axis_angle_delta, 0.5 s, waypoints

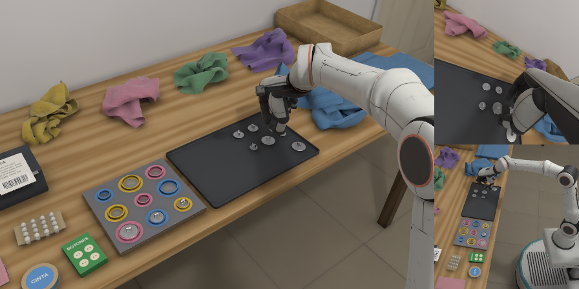R 612 -376 836, -1 1 -100, 84 -54 -1, 2, tips 25 50 155, 25 84 157, 9 62 105, -14 57 93, -30 56 84. Camera 138 383 1529, 50 -57 -65, -74 -67 2

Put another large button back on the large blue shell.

position: 0.1 -0.2 -3.4; gripper: 0.2; thumb: 0.0 0.0 0.0; index: 0.0 -0.1 0.0; middle: 0.0 0.1 0.0; ring: 0.0 0.1 -0.1; little: 0.0 0.0 0.0
